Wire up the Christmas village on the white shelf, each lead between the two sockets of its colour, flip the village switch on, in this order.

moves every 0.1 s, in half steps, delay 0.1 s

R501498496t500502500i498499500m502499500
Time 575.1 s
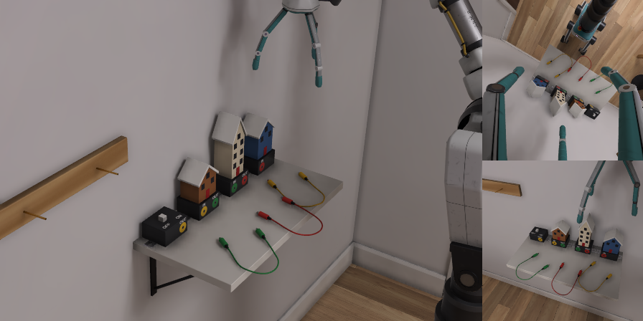C530 R538687693500600500448500415175t500404700i583548700m417548700e619632725

Rt500507500i493496501m507496501
Rt500525505i476487506m523486506
Rt500531506i473485506m527485506
Rt500531504i473485504m527485504
Rt500527501i473484502m527485502
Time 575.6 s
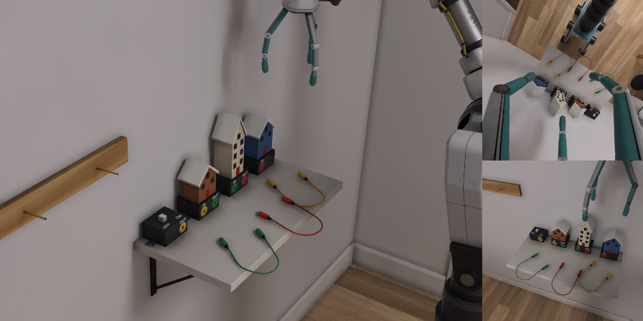C530 R538687693500600500448500415120t500434705i557534705m442533705e619632725

Rt500520499i474484500m526485500
Rt500516497i474485497m526485497
Rt500512496i474485495m526485495
Rt500511496i478487494m523487494
Rt500508497
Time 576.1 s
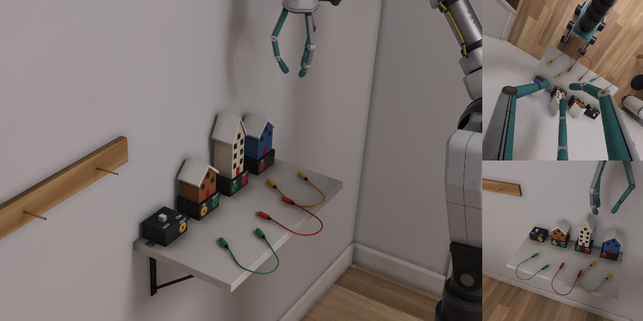C530 R538687693500600500448500415035t500465702i515509703m484509703e619632725

hold
hold
hold
hold
R501496494
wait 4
B498504500
B494514500
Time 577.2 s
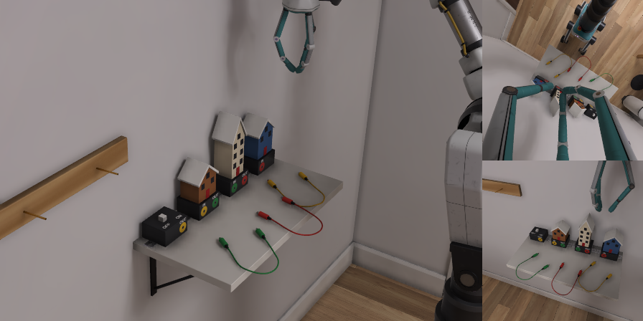C530 R538686693500600500448500415016t500471699i506503700m494504700e619631725

B488528500
B483542500
B479552500
B476558500
B475558500
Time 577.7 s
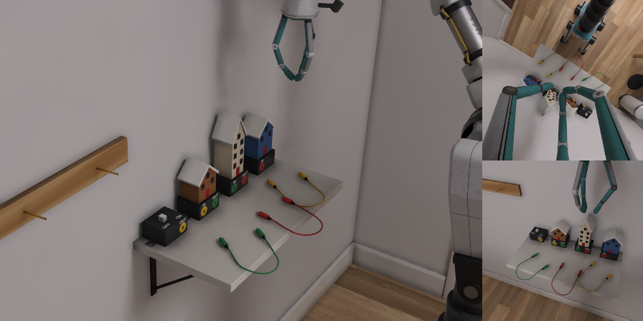C530 R535686677500600499448499415016t500471699i506503700m494504700e615631707

B477555500
B480547500
B483537500
B488525500
B495512500
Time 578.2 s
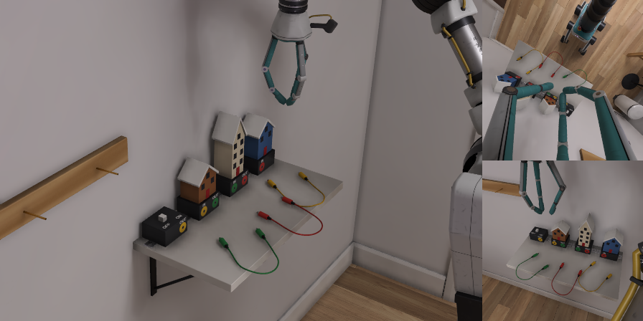C530 R530687646500600500448501415016t500471699i506503700m494504700e612631681

hold
hold
hold
hold
hold
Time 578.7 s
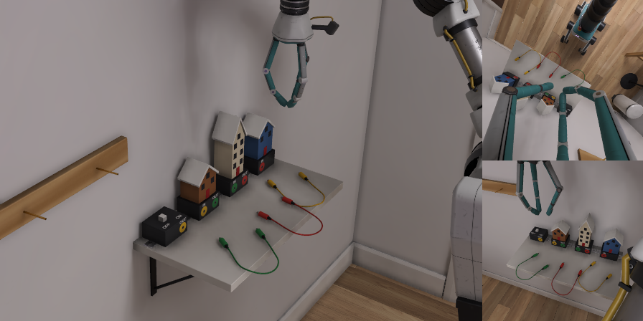C530 R531687646500600499447499415016t500471699i506503700m494504700e613632678

hold
hold
hold
hold
hold
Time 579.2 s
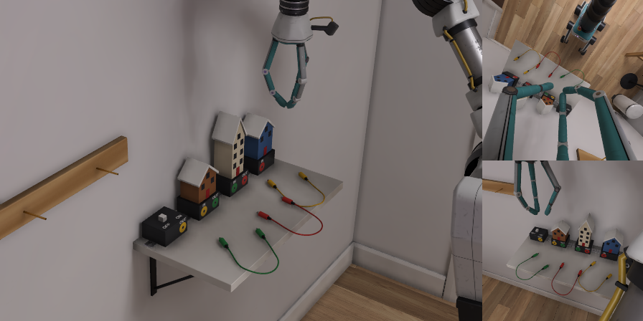C530 R530686644500600500448500415016t500471699i506503700m494504700e611631677

R501498496
R500500492498498501500
R498506485493494502500
R496512474487488503500e501512515
R493520463480480505500e501516521
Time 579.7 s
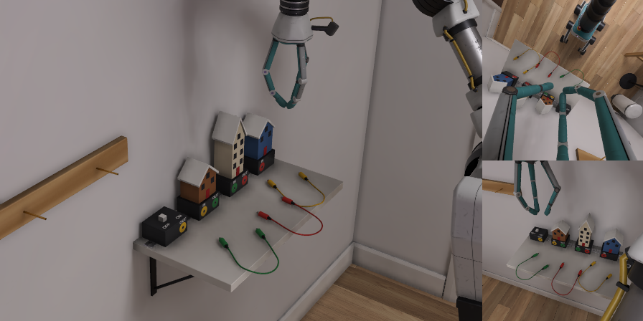C530 R530687644500600499448499414016t500471699i506503700m494504700e612632678

R490524450473476510500e504520526
R487528437466470514500e506526534
R487528427459466517500e506534543
R486524414452464521500e509540548
R487518404446464526500e511546554
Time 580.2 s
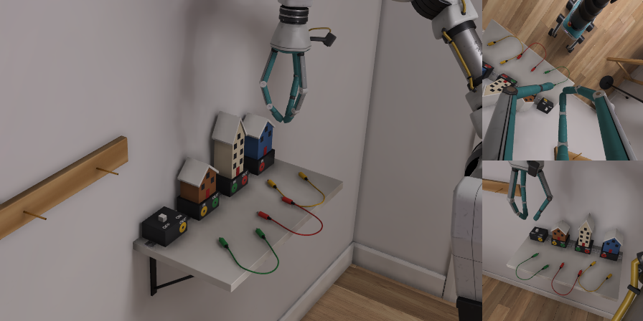C530 R528692634495598481463480409016t500471699i506503700m494504700e612635682

R488510398441464531500e515552557
R489498396436468536500e520558563
R486486400432474541500e523564565
R482472407429482544500e529568567
R478460422428492548500e531574567
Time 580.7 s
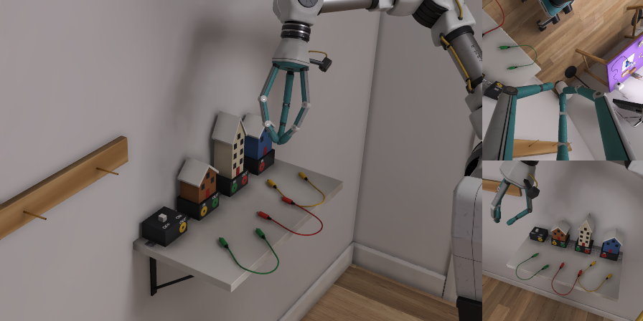C530 R524692612486581443492442419016t500471699i506503700m494504700e615644692

R472452439430502549500e535578566
R466448463433514547500e539586567
R458446487438526544500e540586562
R452450511443540537500e544584556
R446460534452550529500e545580550
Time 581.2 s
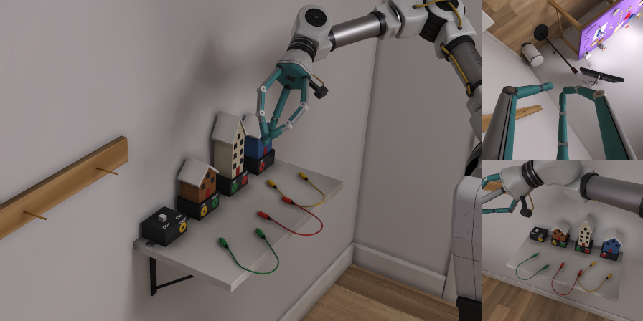C530 R517681599466540415515413453016t500471699i506503700m494504700e621657704

R442472552459558517500e545572544
R440490566468564504500e538566536
R441512572477566492500e530556528
R446534575488566483500e520544519
R453556575498562473500e507536512
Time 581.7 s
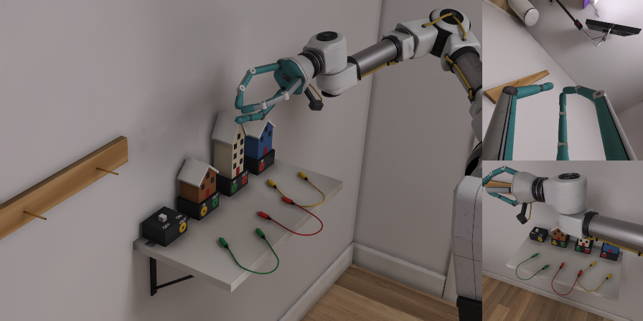C530 R504674610433513427512405472016t500471699i506503700m494504700e629670712

R461578575509558465500e500526508
R474600570519552457500e489516501
R491618568529546449500e484506498
R509626564534540447500e479502495
R529632559541534444500e473498491
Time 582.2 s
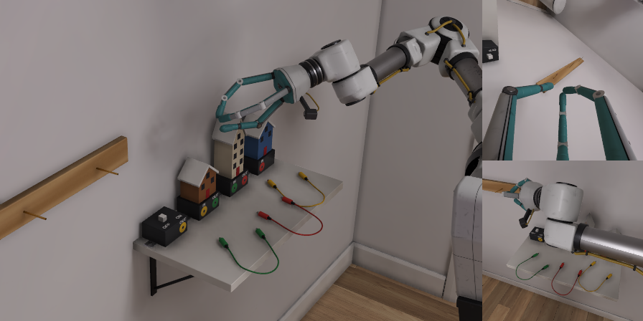C530 R495690627416532457481407469016t500471699i506503700m494504700e628675713

R546630555543526443500e477492492
R563624553545518441500e474494489
R577614548545512441500e477494492
R588600544544508441500e477494492
R595588540541502442500e476496490
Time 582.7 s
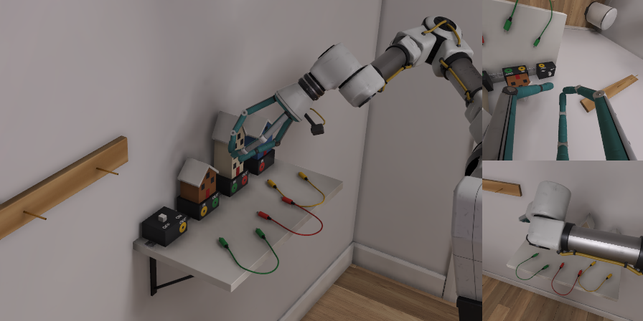C530 R504718640429569485444432453016t500471699i506503700m494504700e623674712

R597572534538498446500e481496493
R595560532535496449500e483496494
R589546530532494454500e483496492
R583534525529492458500e485498494
R573526520526492463500e485500494
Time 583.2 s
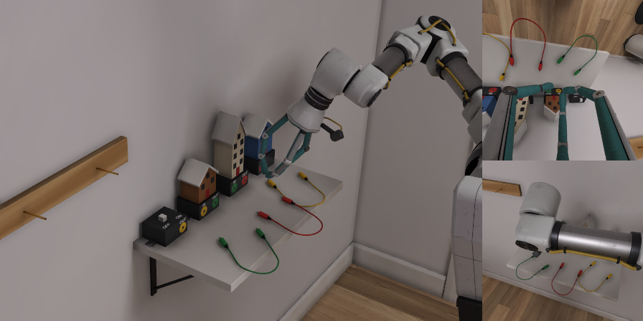C530 R524734649458590505427469440016t500471699i506503700m494504700e619673710

R562520517520492468500e490502498
R550512514516494475500e492504498
R539506508511496482500
R524504504507498487500
hold
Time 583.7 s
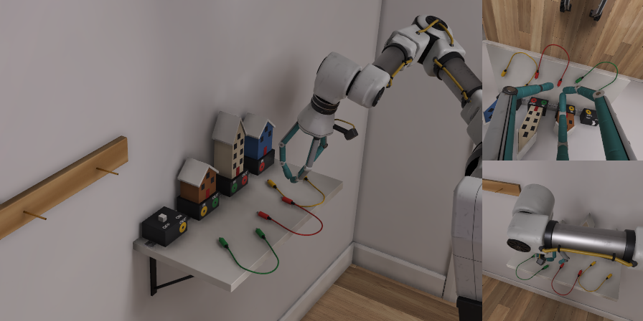C530 R537738654476596516426492433016t500471699i506503700m494504700e617673709

R504498499
hold
hold
hold
R499502498
R483522502
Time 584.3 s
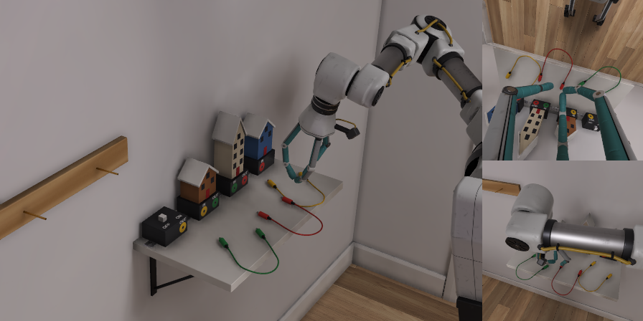C530 R539739654479596517426496433016t500471699i506503700m494504700e616673709

R463548507502498500500
R441576514
R427594519
R432598518
R440590516
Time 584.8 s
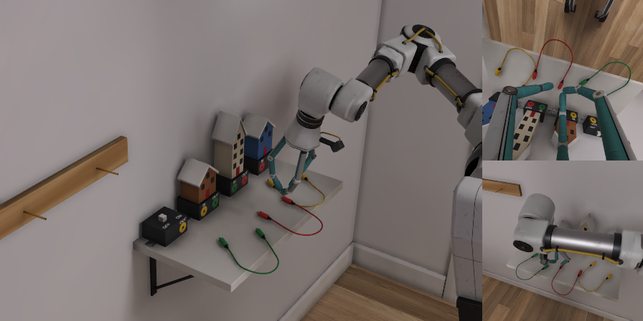C530 R530750657479596517426496432016t500471699i506503700m494504700e611678708

R460570511e482542500
R476550504e490526500
R487530501
R494518499
hold
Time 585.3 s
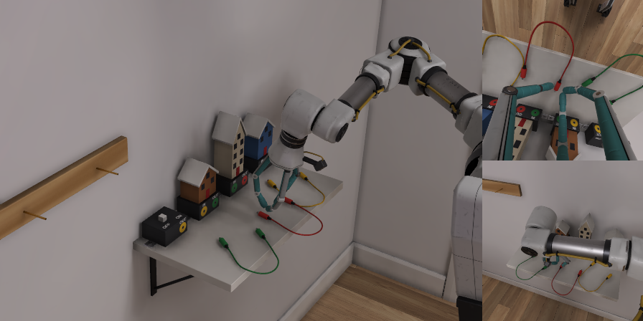C530 R523762659479596518426496432016t500471699i506503700m494504700e606686707

hold
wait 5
R500500498
R500506498
R500510498500498502500
R500512498
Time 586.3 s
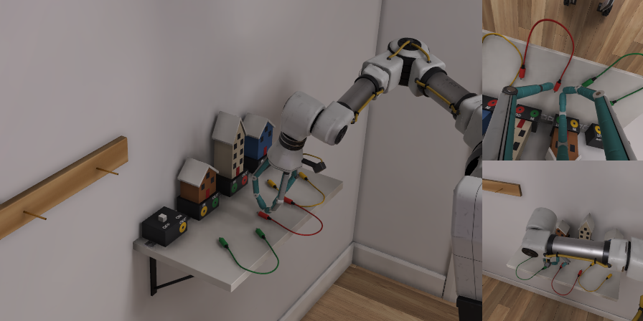C530 R523763659479596518427496432016t500471699i506503700m494504700e606687708

R500514498
R500514498
R500514498
R500514498
R500512498
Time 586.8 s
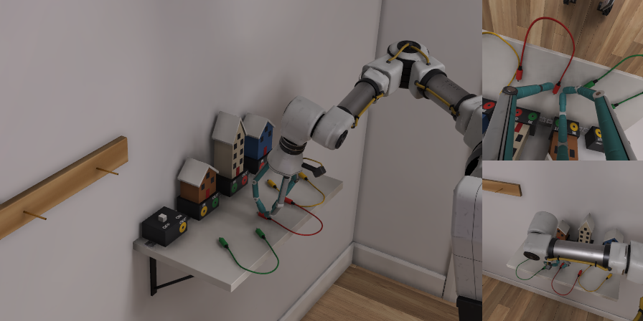C530 R523767659478596517427495432016t500471699i506503700m494504700e606689708

R500512498
R500510498
R500510498
R500510498
R500510498
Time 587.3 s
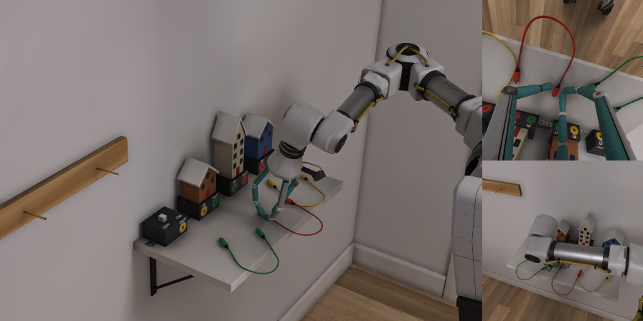C530 R523769659478596517427495432016t500471699i506503700m494504700e606690708

R500508498
R501506496
R501506496
R501506496
hold
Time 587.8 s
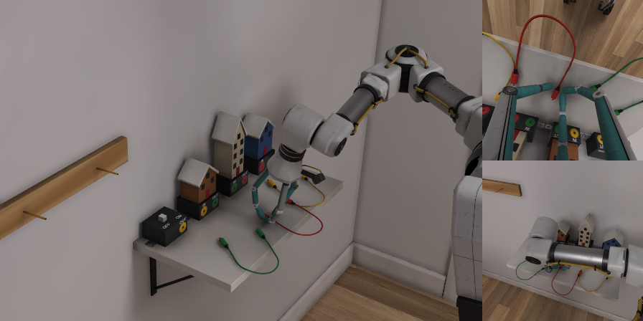C530 R523771659478596517427495432016t500471699i506503700m494504700e606692708

R500504498
R500504498i499500500
R500506498i498500500
R500508498
R500498498i498500500
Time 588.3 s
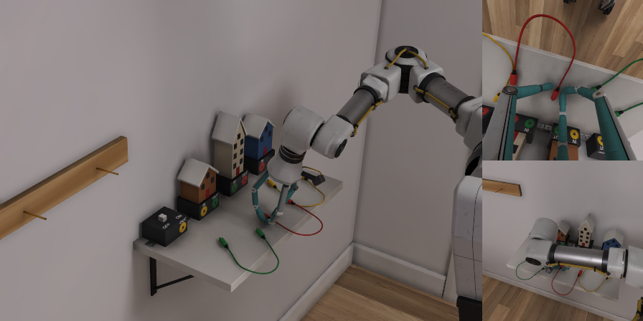C530 R523772659478596517427495432015t500471699i506503699m494504700e606692708

Rt500499501
Ri499500500
hold
Ri500500499
Rt500498501
R499500498t500505500i497498500m504498500
R500506500t500506500
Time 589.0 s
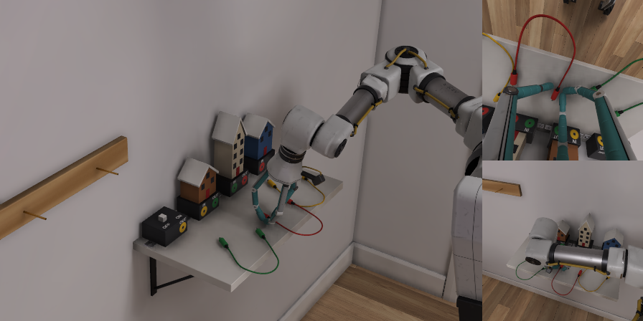C530 R523772659478596517427495432015t500471700i506503699m494504700e606692708

R500510500t500507499
R500510500499502498500t500506499
Rt500506500
hold
R500508500500500500500t500504500
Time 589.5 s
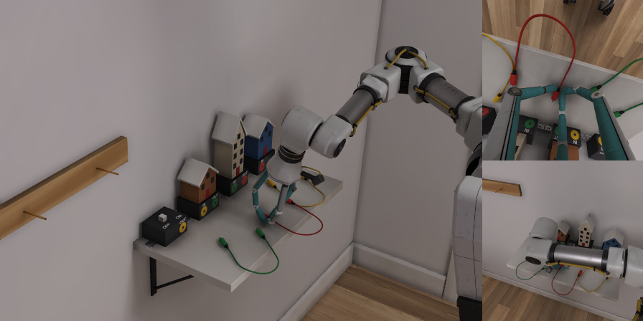C530 R523772659479596517427496432008t500480699i504502700m494502701e606692708

Rt500505500
Rt500501499m504498498
Rt500504498i493496497m509495496
Rt500508497i488493494m515492493
Rt500511497i486492494m517491492
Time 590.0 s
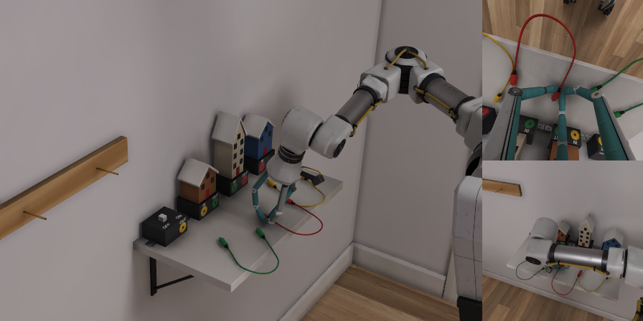C530 R523772660478596517427496432005t500482698i503501699m495502700e606692708

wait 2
R500502498
R500494498
R500484498
R500472498
R501464496t500505499i491497497m512493495
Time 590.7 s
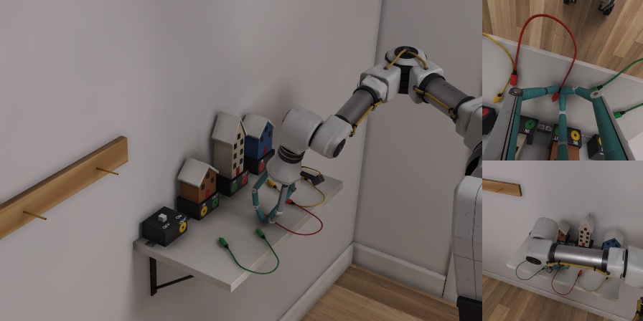C530 R523772660479596517427496432003t500484698i503499698m495503700e606692708

R501466496
R501474496
Rt500503499i488498496m514494494
Rt500496502i499504501m503501500
R500496498t500500502
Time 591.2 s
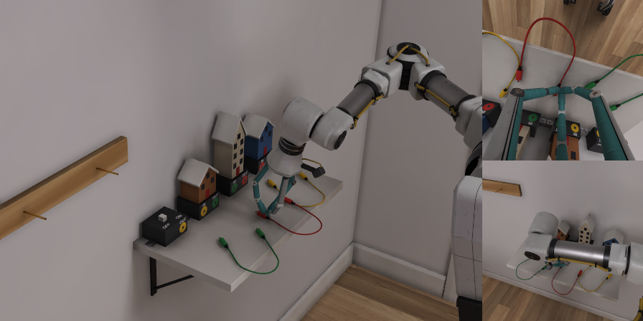C530 R523767660478596517427495432002t500487697i503497698m495500700e606690708

hold
Rt500504500
Rt500505500
Rt500497499i501503500m499501499
Rt500497499
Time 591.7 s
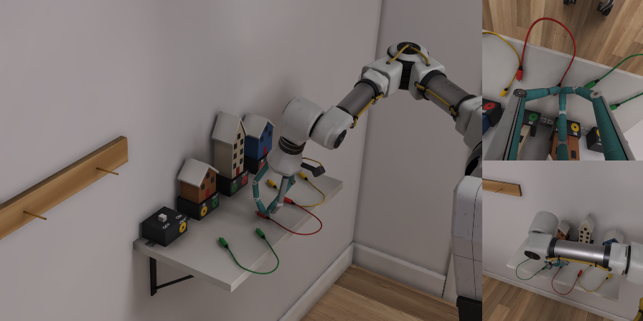C530 R523767660478596517427496432001t500489699i504500700m495503701e606690708

hold
Rt500495501m501500499
Rt500494501i500501500
hold
Rt500495500
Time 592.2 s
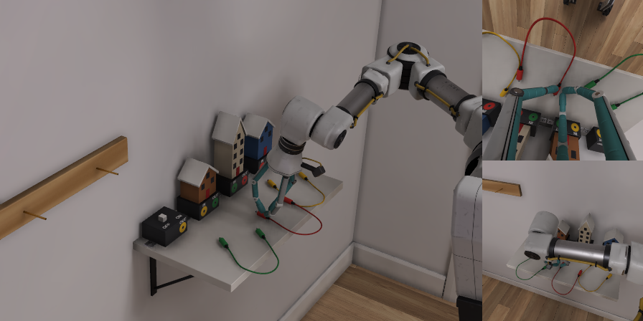C530 R523767660478596517427496432008t500482699i506503700m494504700e606690708

Rt500495500
Rt500495500
Rt500495500
Rt500495500
Rt500497500
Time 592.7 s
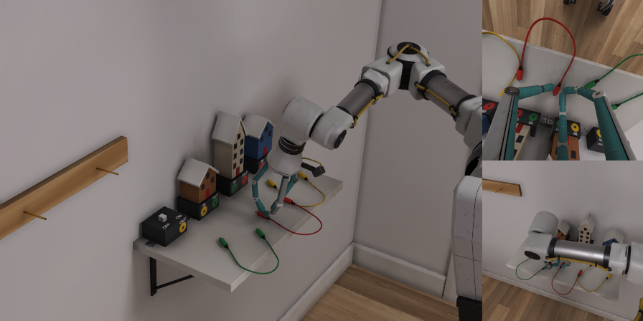C530 R523767660478596517427496432014t500474699i506503700m494504700e606690708

hold
hold
R497510497500502500500
R492520498500504500500
R492526498
R494522499500504500500
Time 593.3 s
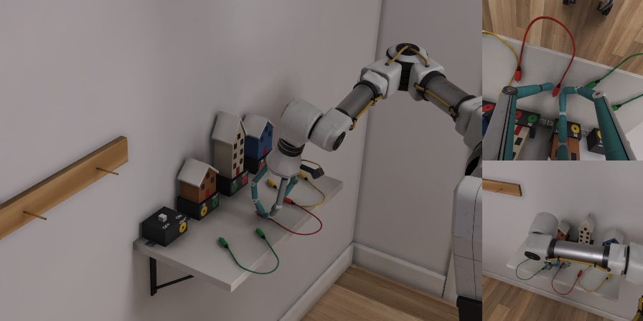C530 R522768660479596517426496433016t500471699i506503700m494504700e606690708

R499514498
R500508498
hold
R500502498
hold
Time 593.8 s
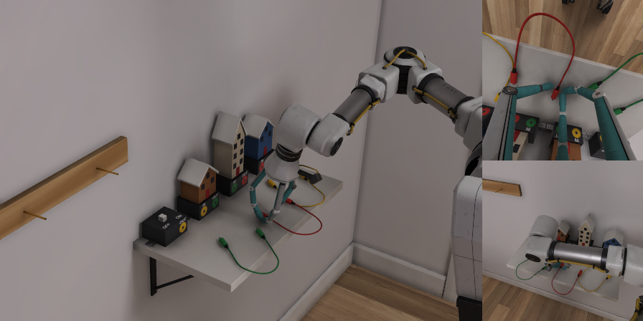C530 R522771660479596517425495434016t500471699i506503700m494504700e605692708

hold
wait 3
R502504499502500500500t500505500i496498500m504497500
R504508499
Rt500505500
Rt500505500
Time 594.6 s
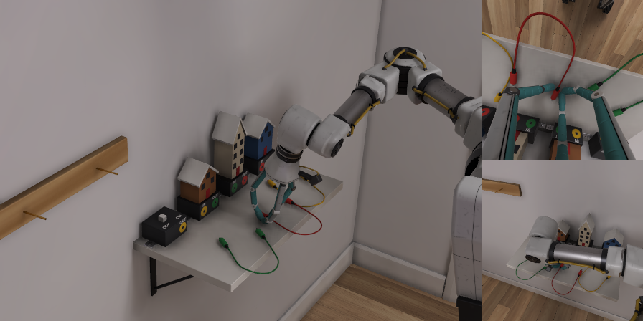C530 R522772660478596518425495434011t500476699i504502700m494502701e605693708

R504506501500500498500
Rt500505500
Rt500505500
Rt500505500
Rt500502499i495496498m508497497
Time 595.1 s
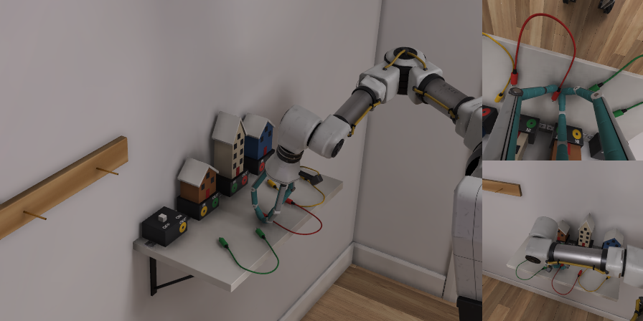C530 R522772660479596518425496434007t500481700i503503700m494502701e605693708

Rt500506497i490493495m514493494
R500506498t500510496i485491492m518490491
Ri486492493
Rt500508498
hold
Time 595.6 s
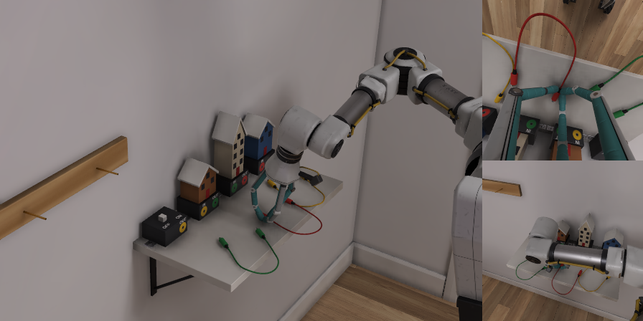C530 R522772660479596518425496434003t500484698i502499698m495502700e605693708

hold
R501494496
R501486496
R500476498
R500466498t500505499i490497497m513493495e508478502
R502466499
R501470496
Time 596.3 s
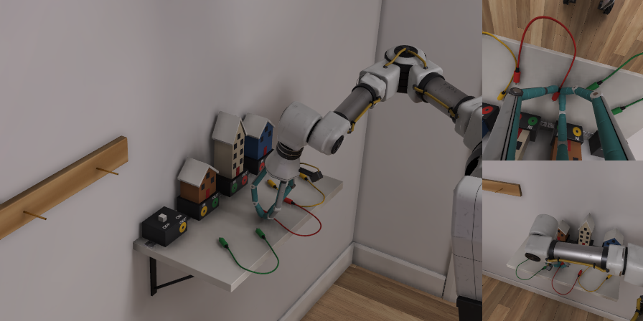C530 R522769660479596518425496434004t500483698i502499699m495502701e605692708

R501480496m513493494
hold
hold
hold
hold
R504480517502496500500
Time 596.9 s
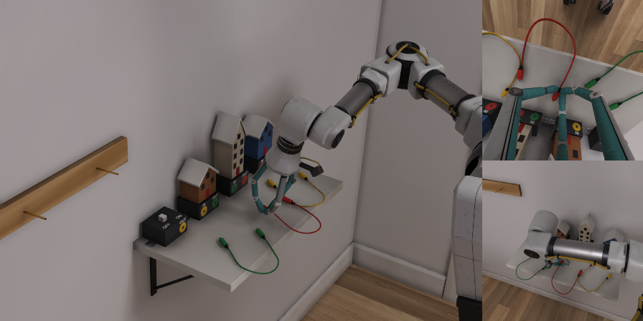C530 R522766660479596518425496434004t500483698i502499699m495502701e606689708

R508464541502490500500
R514460576501484502500
R518470601501478502500
R516492617501476502500
R511510620502476500500e585516531
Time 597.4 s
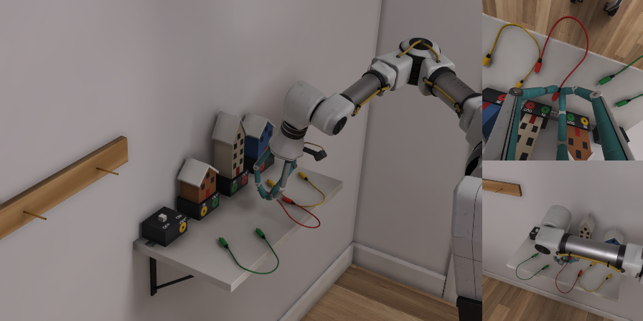C530 R524761672477596517431496428004t500483698i502499699m495502701e614688711

R497530602502480500500
R484540581
R477538552502492500500
R476526531
R482512516
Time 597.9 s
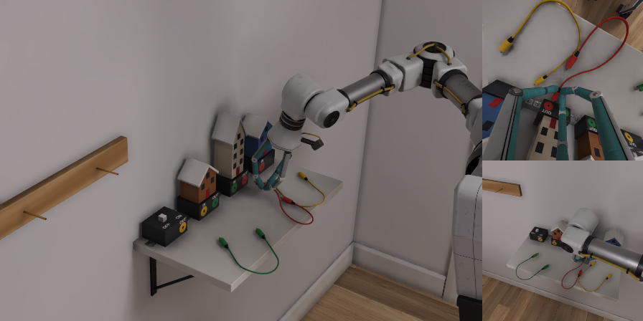C530 R522767689475596514439496421004t500483698i502499699m495502701e624692715

R488504507
R493500502
hold
hold
hold
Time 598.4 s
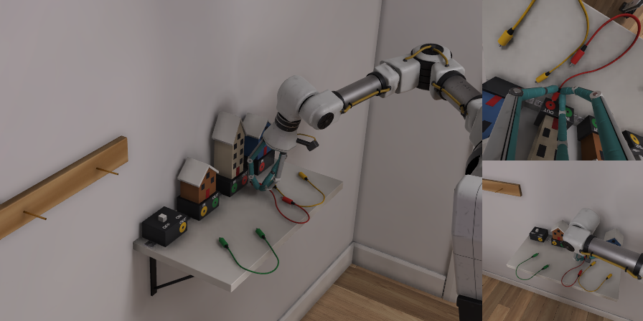C530 R520769691475596515440496420004t500483698i502499699m495502701e623693715

hold
hold
hold
R494496500
R488496505498502501500
R484498506
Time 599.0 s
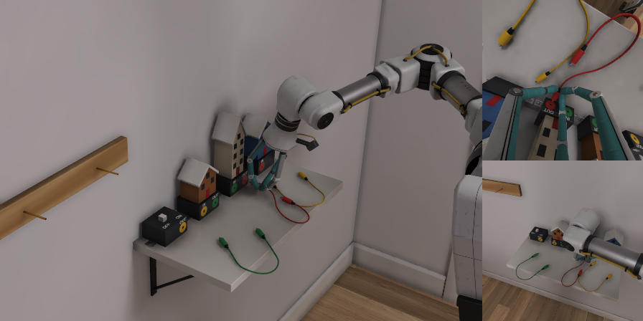C530 R520769691475596515440496420004t500483698i502499699m495502701e623693715

R486498507
R486498505
R488496505
R489496503
R489496503
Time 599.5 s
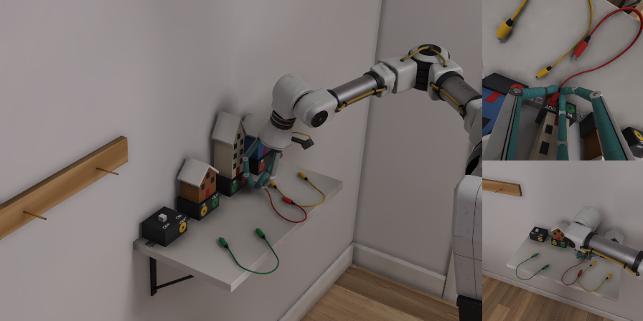C530 R517769693474596514439495421004t500483698i502499699m495502701e622693715

R489496501
R489496503
Rt500506498i489496495m514492493
Rt500508498i487495495m516492493
Rt500509497i486495494m517491492
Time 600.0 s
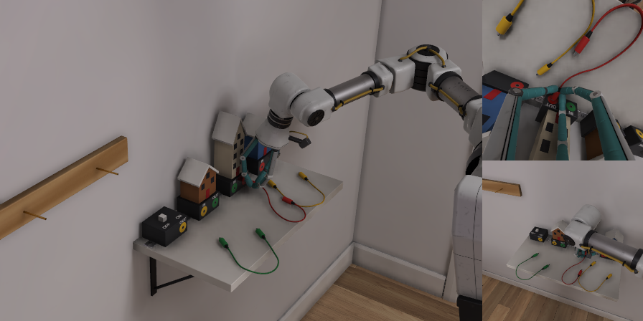C530 R515768693475596514439495421004t500483698i503498699m495502700e620693714

hold
hold
R493496502
R491496504
R486496507
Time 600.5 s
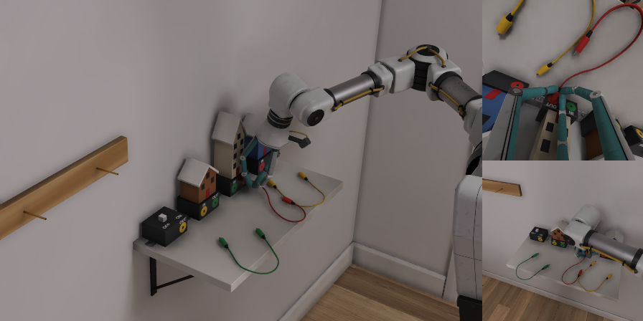C530 R515768694475596514439495421004t500483698i503498699m496502700e620693714

R484496506
R482496508
R484496506
R484494506t500509498
hold
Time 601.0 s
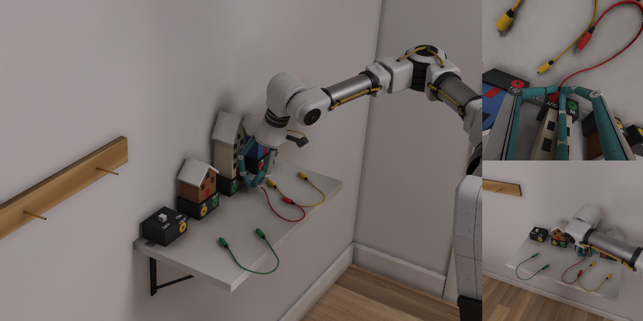C530 R514769694475596514439495421004t500482698i503498699m497501700e619693714

hold
hold
R494496500
R499496498
R505496495
R508498494
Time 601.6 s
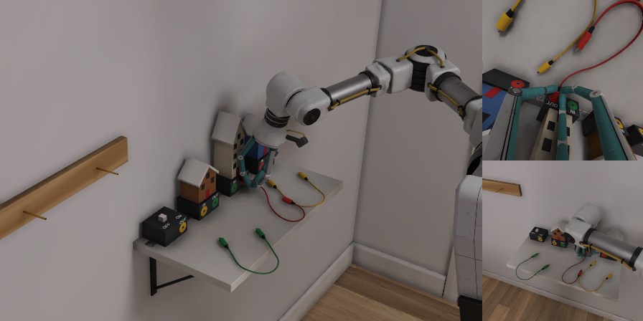C530 R514769694475596514438495421005t500482698i504497699m497501700e619693714

R508498494
Ri485496494
Rt500505499i489498496m511494495
Rt500506499m512493495
Rt500507498i487497495m514493494
